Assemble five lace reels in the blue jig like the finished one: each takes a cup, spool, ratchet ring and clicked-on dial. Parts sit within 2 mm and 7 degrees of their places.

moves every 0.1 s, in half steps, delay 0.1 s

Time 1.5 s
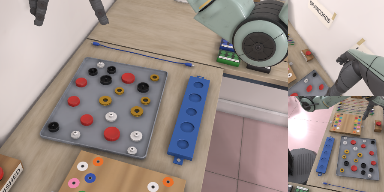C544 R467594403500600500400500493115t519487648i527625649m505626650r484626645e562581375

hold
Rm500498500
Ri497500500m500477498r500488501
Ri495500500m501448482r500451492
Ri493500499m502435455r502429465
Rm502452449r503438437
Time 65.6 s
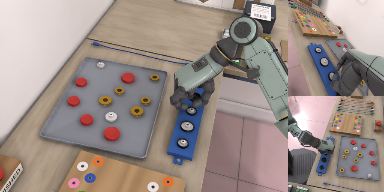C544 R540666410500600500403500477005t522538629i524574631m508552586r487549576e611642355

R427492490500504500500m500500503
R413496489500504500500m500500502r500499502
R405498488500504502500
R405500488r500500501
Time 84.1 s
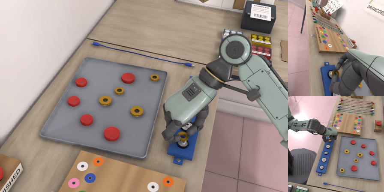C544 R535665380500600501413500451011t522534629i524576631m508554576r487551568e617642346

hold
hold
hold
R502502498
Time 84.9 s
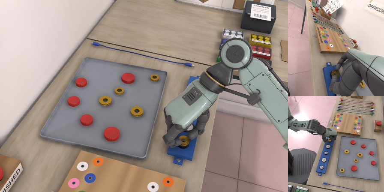C544 R536667380500600500413500452011t522534629i524576631m508554576r487551568e618642345

hold
R500502500
hold
hold
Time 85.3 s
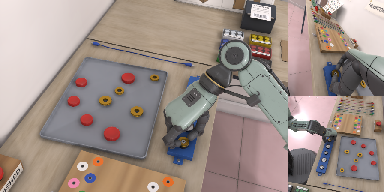C544 R536668380500600500413500452011t522534629i524576631m508554576r487551568e618642345

hold
Rt500504498i500496498
R500502500t499500500i500499500
Rt500499500i500501500
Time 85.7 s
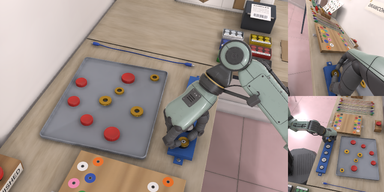C544 R536668380500600500413500452012t522534629i524576631m508554576r487551568e618642345

R500498500
R500492500t500498500i500502500
R496488502t500496500i499505500m500499505r500498504
R489486509500502500500t500493500i499508499m500498508r500499506
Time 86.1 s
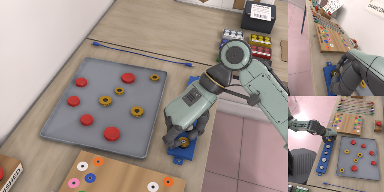C544 R536667380500600500413500452015t522532629i524578631m508553577r487551569e618642345

R480486520t500492499i499509499m500498509r500499506
R465490533500504500500t500495499m500500508r500499507
R452494546t500499500i499503500r500499506
R442498555500504500500t500501500m500501504
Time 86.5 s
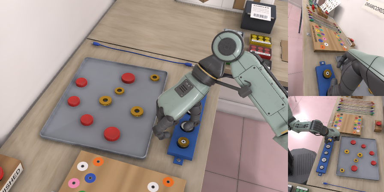C544 R528665387500600500411500454026t522525629i523587630m508552588r487549577e610642352

R439498559
R437498560500504502500
R439500559502506502500
R444506555502506500500
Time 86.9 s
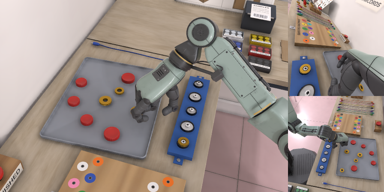C544 R514665400500600500410500457025t522526629i522587630m508552590r487549579e598639364

R450512546
R463516533500504502500
R478520522
R491516509502502502500
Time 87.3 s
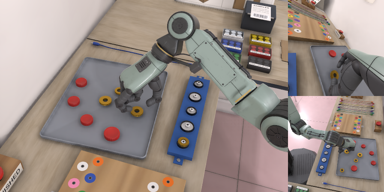C544 R506668409501600499409500459025t522526629i522587630m508552590r487549579e591636370

R496510502
hold
hold
hold
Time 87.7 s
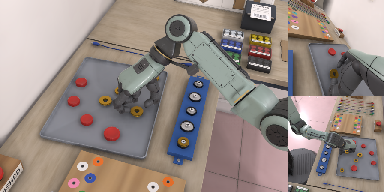C544 R505669409500600500409500459025t522526629i522587630m508552590r487549579e591636370

R502508500t500504500i500497500
R502514498t500505500i500495500
R500512498
R500506500t500503500i501495500
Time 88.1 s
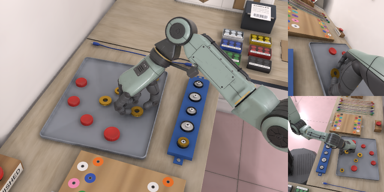C544 R505672409500600500409500459019t522530629i523583630m508552590r487549579e592636370

Ri501495500
R500502500t500502500i501495500
Rt500499499i500499499
R500500500t500502498i500497498m500500498r500500498
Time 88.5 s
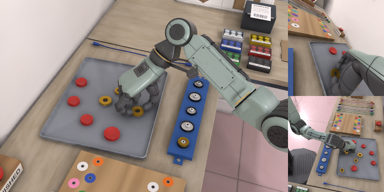C544 R505672409500600500409500459017t522530629i523580631m508552590r487549579e592636369

R500498500t501506497i501495497m500499496r500500496
R500492500i501494498
R502482500t500507498i501492497m500500496r500500497
R504474498m500500496r500500497
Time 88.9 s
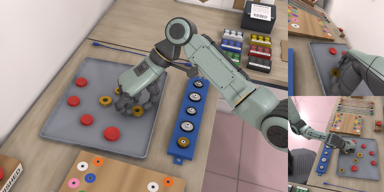C544 R505670409500600500409500459016t523531629i523581631m508552585r487549575e592636370

R515470493m500500496r500500497
R529472487m500500496r500501497
R552480479m500500496r500501497
R572486472
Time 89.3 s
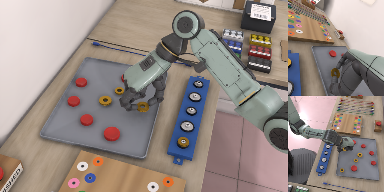C544 R512664406500600500409500459016t522531629i523580631m508552580r487550571e595638367

R585494467m500500497r500501497
R589500464
R585504467m500501498r500501498
R576506471
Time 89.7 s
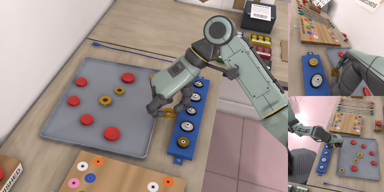C544 R531664399499600501409499460016t522531629i523580631m508552577r487551569e608641356

R554508479
R535510485m500501499r500501499
R517510492
R506506497
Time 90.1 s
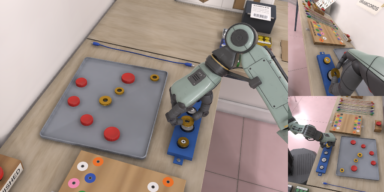C544 R540665395499600500409500460017t522531629i523580631m508554576r487552567e614642350

hold
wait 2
R500502500
R500506500
R500508500
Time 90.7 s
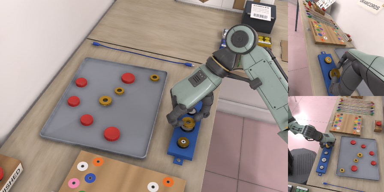C544 R540666395500600500409500459017t522531629i523580631m508554576r487552567e614642349

R500508500
R500508500
R500506500
hold
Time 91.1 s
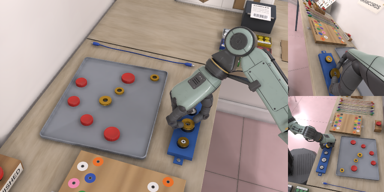C544 R540668395500600500409500459017t522531629i523580631m508554576r487552567e615642349

hold
hold
R502502500t500503499i501496499
Rt499500500i500499500
R500500500t500499500i500501500
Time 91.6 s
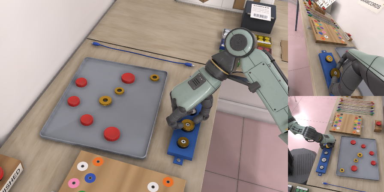C544 R540668395500600500409500459017t522531629i523580631m508554576r487552567e615642349

R500498500
R500492500t501498500i500502500
R498486502t500497500i499504500m500499505r500498505
R493486515500498500500t500498500m500500507r500499506
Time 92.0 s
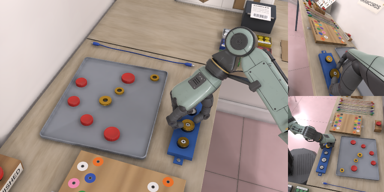C544 R540667395500600500409500459020t523529629i523583631m508553577r487552568e614642349

R488486529i500502500m500500507r500499506
R480490550500498500500m500500507r500499506
R472494569500496500500m500499506r500499505
R467496579m500499505r500498505
